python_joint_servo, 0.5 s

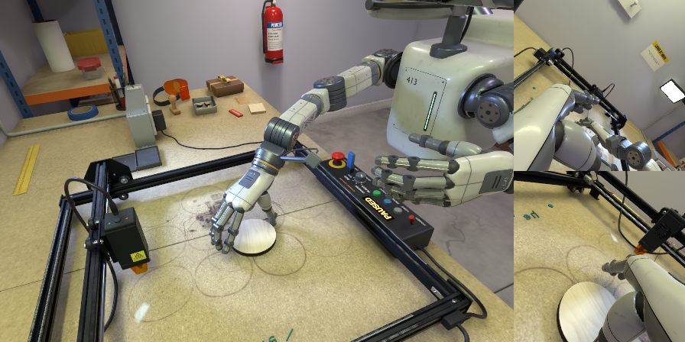R joints 86 -16 -79 24 65 -45 27, 640 142 19, 11 17 -98, 93 33 17, 96, tips 14 -21 118, 21 113 121, 4 115 120, -13 115 117, -27 107 100. L joints -9 55 43 120 101 -48 62, 426 274 236, 40 -91 -5, -92 -40 -4, 96, tips 15 12 123, 21 -106 124, 4 -106 125, -13 -107 122, -28 -104 102. Torso joints 466. Camera 764 571 480, -27 -78 -56, -93 36 -5
right.servo_j([1.494, -0.279, -1.386, 0.422, 1.135, -0.790, 0.470])
right.gripper.move(0.096)
right.move_thumb(0.014, -0.021, 0.118)
right.move_index(0.021, 0.113, 0.121)
right.move_middle(0.004, 0.115, 0.120)
right.move_ring(-0.013, 0.115, 0.117)
right.move_little(-0.027, 0.107, 0.100)
left.servo_j([-0.151, 0.954, 0.743, 2.102, 1.766, -0.833, 1.091])
left.gripper.move(0.096)
left.move_thumb(0.015, 0.012, 0.123)
left.move_index(0.021, -0.106, 0.124)
left.move_middle(0.004, -0.106, 0.125)
left.move_ring(-0.013, -0.107, 0.122)
left.move_little(-0.028, -0.104, 0.102)
torso.move(0.466)

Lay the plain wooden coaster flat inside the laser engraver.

right.servo_j([1.457, -0.254, -1.455, 0.463, 0.935, -0.525, 0.658])
right.move_thumb(0.015, -0.021, 0.118)
right.move_index(0.022, 0.117, 0.118)
right.move_middle(0.004, 0.116, 0.121)
right.move_little(-0.028, 0.110, 0.098)
left.servo_j([-0.150, 0.955, 0.741, 2.101, 1.767, -0.832, 1.090])
